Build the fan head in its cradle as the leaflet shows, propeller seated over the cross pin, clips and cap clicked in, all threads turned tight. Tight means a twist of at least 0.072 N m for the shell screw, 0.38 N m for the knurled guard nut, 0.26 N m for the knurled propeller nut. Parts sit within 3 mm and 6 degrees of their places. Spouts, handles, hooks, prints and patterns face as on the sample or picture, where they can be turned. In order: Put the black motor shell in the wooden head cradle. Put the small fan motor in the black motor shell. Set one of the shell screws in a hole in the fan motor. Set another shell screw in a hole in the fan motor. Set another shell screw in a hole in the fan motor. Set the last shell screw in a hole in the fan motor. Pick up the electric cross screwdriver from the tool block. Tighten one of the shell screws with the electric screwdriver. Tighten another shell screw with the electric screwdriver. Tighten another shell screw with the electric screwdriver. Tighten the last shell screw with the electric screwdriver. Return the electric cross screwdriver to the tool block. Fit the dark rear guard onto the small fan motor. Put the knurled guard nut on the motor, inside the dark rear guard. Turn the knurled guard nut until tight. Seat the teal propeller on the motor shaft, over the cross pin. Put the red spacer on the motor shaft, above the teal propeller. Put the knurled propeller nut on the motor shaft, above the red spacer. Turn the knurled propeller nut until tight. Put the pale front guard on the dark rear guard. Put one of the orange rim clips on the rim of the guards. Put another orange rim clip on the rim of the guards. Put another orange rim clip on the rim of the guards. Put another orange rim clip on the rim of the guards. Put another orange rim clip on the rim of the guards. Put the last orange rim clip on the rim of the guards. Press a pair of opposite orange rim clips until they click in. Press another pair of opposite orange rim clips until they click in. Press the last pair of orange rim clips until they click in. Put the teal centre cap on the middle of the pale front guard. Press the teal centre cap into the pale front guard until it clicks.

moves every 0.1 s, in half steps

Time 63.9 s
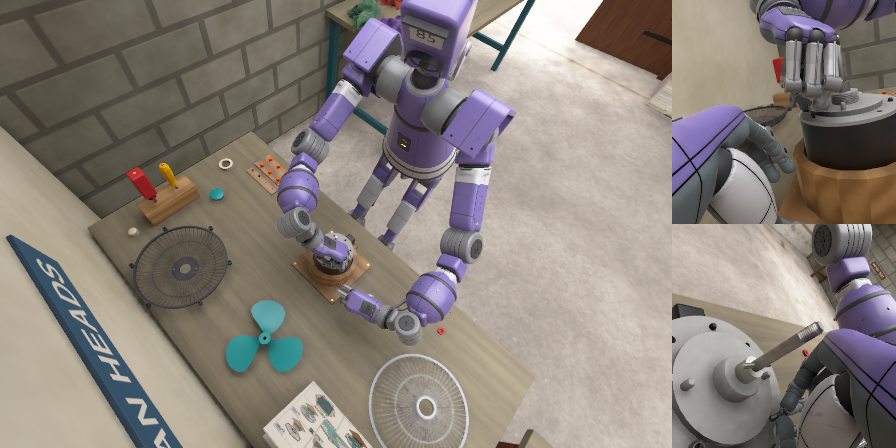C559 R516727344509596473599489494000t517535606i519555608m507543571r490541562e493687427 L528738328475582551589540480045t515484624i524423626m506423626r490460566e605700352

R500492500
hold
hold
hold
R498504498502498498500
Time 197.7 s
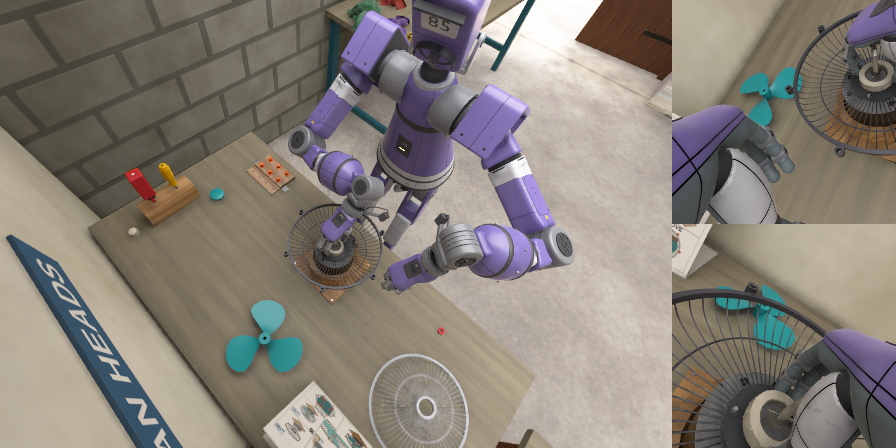C559 R515721360500600500420500440049t515515625i524579626m506578626r490543556e490691433 L556689320525597506595474519045t515484624i524423626m506423626r490460566e636662332

R502502500500472500500t500498500i500501500m500502500
R500502498500430500500t500497500i500502500m500503500
R500500500502402500500t500497500i500504500m501504500r500499504
R498500500500394500500m501504500r500499505e428448557
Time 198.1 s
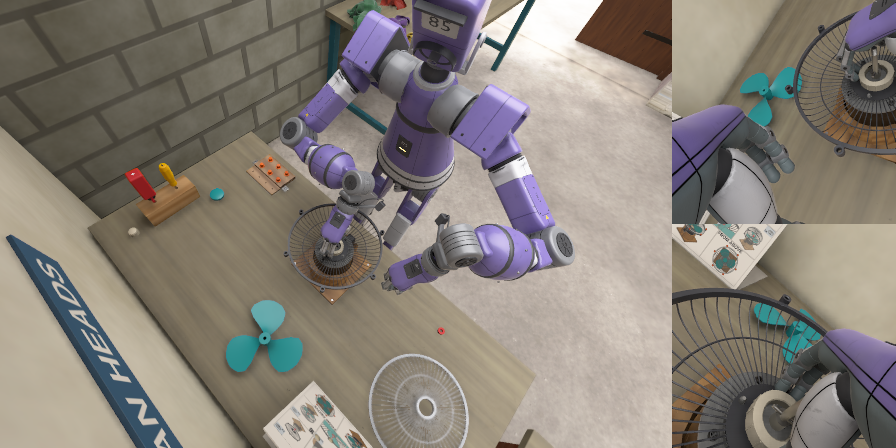C559 R515721360500600501450500413055t515512625i524582626m506581626r490542557e482686440 L557689320525597506595475519045t515484624i524423626m506423626r490460566e636662332

R498500498500392498500i500501500m500502500r500500506
R498500498500390498500i500499500r500499506
R498498498500392498500m500499500
R498498498500396498500r500499503
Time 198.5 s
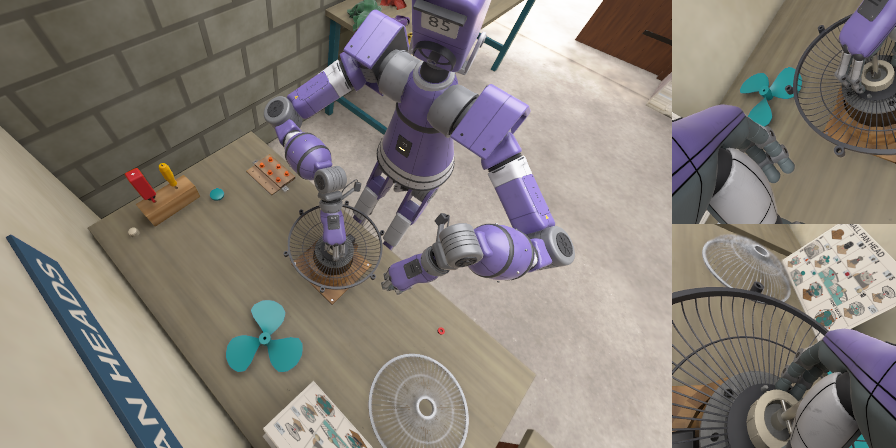C559 R515721360499600501523501403057t515511625i524583626m506583626r490541564e470674447 L557689320525597506595475519045t515484624i524423626m506423626r490460566e636662332

R497498496500398498500e478440475
R497498496500400498500
R499498496500398498500
R502500498500394498500
